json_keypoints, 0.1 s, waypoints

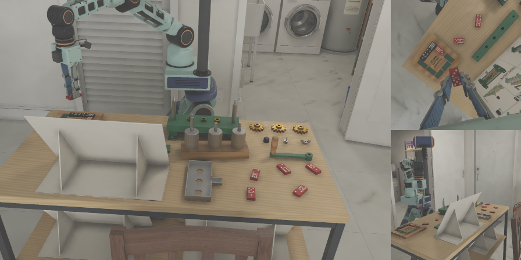R 430 505 213, 1 0 -100, -79 62 0, 26. Base. Camera 1 1753 794, -3 -86 -51, -100 2 3
{"arm": {"points": [429.1, 505.4, 333.2, 447.8, 491.2, 213.3, 411.7, 519.6, 213.1]}, "base": [0.0, 0.0, 0.000]}

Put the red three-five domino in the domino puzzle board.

{"arm": {"points": [426.9, 487.8, 282.2, 436.6, 483.2, 162.3, 418.7, 492.2, 162.1]}, "base": [-0.5, 0.3, -0.001]}
